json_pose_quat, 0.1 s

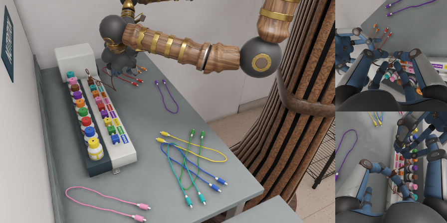R 633 70 1051, -16 74 -66, 98 21 0, 6, tips 0 -12 161, 121 0 175, 0 13 161, -116 0 177. L 604 155 1061, 21 -60 -77, -86 27 -44, 28, tips 0 23 179, 24 0 179, 0 -24 179, -24 0 179. Base. Camera 219 988 1562, 19 -75 -63, -97 -24 1
{"right": {"position": [0.633, 0.070, 1.051], "rotation": [0.322, -0.572, -0.708, -0.259], "gripper": 0.006, "thumb": [0.000, -0.012, 0.161], "index": [0.121, 0.000, 0.175], "middle": [0.000, 0.013, 0.161], "ring": [-0.116, 0.000, 0.177]}, "left": {"position": [0.604, 0.155, 1.061], "rotation": [0.078, 0.507, -0.794, 0.327], "gripper": 0.028, "thumb": [0.000, 0.023, 0.179], "index": [0.024, 0.000, 0.179], "middle": [0.000, -0.024, 0.179], "ring": [-0.024, 0.000, 0.179]}, "base": [0.000, 0.000, 0.000]}

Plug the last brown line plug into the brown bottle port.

{"right": {"position": [0.629, 0.085, 1.044], "rotation": [0.333, -0.558, -0.715, -0.257], "gripper": 0.000, "thumb": [0.000, 0.004, 0.147], "index": [0.120, 0.000, 0.176], "middle": [0.000, -0.011, 0.139]}, "left": {"position": [0.617, 0.133, 1.074], "rotation": [0.077, 0.506, -0.792, 0.332], "middle": [0.000, -0.024, 0.178], "ring": [-0.024, 0.000, 0.178]}}
